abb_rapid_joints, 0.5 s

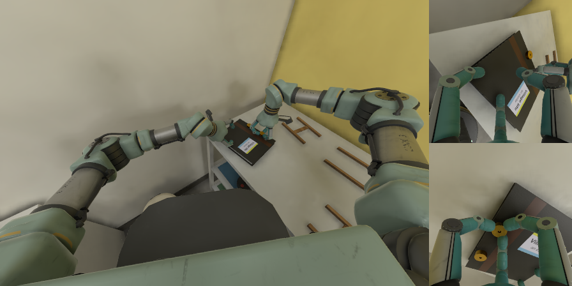R joints 86 46 -102 83 -117 89 66, 549 -316 802, 0 0 -100, -58 81 1, 19, tips 0 -19 131, 16 5 129, -13 12 130. L joints 66 12 -82 93 -151 63 13, 554 -140 829, 40 -58 -71, 41 -58 70, 64, tips 0 40 146, 35 -20 147, -35 -20 147. Torso joints 311. Base. Head -8 51. Camera 100 -12 1340, 62 -9 -78, -14 -99 0
T_ROB_R: MoveAbsJ [86.4,45.6,-102.1,83.1,-117.0,89.5,65.9], vmax, fine, tool0;
T_ROB_R: g_MoveTo 19.4;
T_ROB_R: Set_thumb [0.0,-18.5,130.7];
T_ROB_R: Set_index [16.2,4.9,129.5];
T_ROB_R: Set_middle [-13.0,11.9,130.4];
T_ROB_L: MoveAbsJ [66.2,12.1,-82.0,93.4,-150.9,62.6,13.2], vmax, fine, tool0;
T_ROB_L: g_MoveTo 63.8;
T_ROB_L: Set_thumb [0.0,39.7,146.5];
T_ROB_L: Set_index [34.6,-20.1,146.6];
T_ROB_L: Set_middle [-34.6,-20.0,146.7];
Set_torso [310.9];
Set_base [0.0,0.0,0.0];
Set_head [-8.1,50.9];

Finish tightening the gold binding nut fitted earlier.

T_ROB_R: MoveAbsJ [85.4,45.6,-100.2,83.2,-118.9,90.8,81.2], vmax, fine, tool0;
T_ROB_R: g_MoveTo 4.6;
T_ROB_R: Set_thumb [0.0,-6.3,122.1];
T_ROB_R: Set_index [-5.0,2.9,114.4];
T_ROB_R: Set_middle [-2.2,-7.3,117.4];
T_ROB_L: MoveAbsJ [65.7,11.9,-82.3,92.8,-151.0,62.4,13.2], vmax, fine, tool0;
T_ROB_L: g_MoveTo 71.5;
T_ROB_L: Set_thumb [0.0,39.9,146.5];
T_ROB_L: Set_index [35.8,-25.9,146.7];
T_ROB_L: Set_middle [-38.6,-29.0,146.7];
Set_base [0.1,0.1,0.0];
